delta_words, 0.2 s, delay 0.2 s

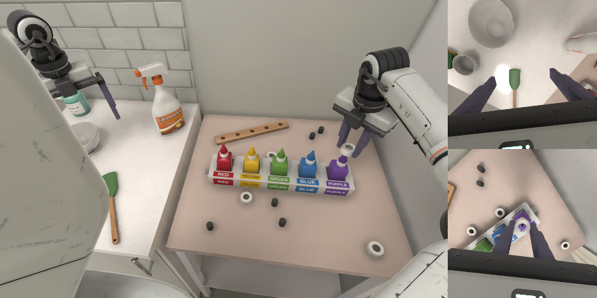R 314 508 427, 11 99 8, 60 0 -80, 36. L -397 440 491, 0 100 0, 84 0 55, 128. Base. Camera 1538, -4 76 65, 100 6 0

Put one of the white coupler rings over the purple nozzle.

R down 23 close 14 L right 0 B500500500
